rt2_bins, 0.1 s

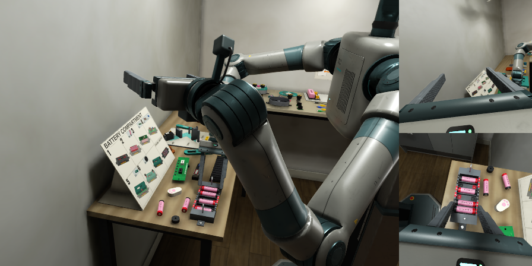R 525 -6 899, 7 51 -86, 99 -14 0, 73. L 641 348 1398, 56 -83 -7, -83 -55 -13, 128. Camera 519 934 1556, 6 -90 -42, -100 -8 4

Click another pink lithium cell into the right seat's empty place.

0 128 128 127 115 130 128 188 128 128 128 128 128 128 0
